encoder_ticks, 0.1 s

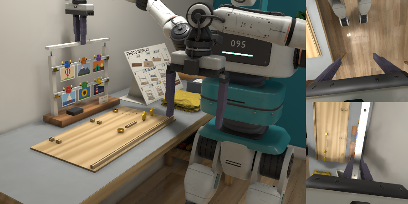R joints 48 129 -55 61 -67 101 -58, 67 -753 342, 1 -1 -100, 0 -100 1, 23. L joints 103 11 -86 85 103 -97 76, 440 -5 262, 0 0 -100, 0 100 0, 128. Torso joints 342. Base. Camera 1202 332 574, -81 -49 -31, -53 85 3
2590,3511,1417,2740,1280,3193,1392,23,3223,2169,1069,3020,3215,941,2914,128,342,0,0,2048

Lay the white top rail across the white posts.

2604,3508,1397,2753,1276,3176,1397,0,3223,2169,1069,3020,3215,941,2914,128,342,0,0,2048
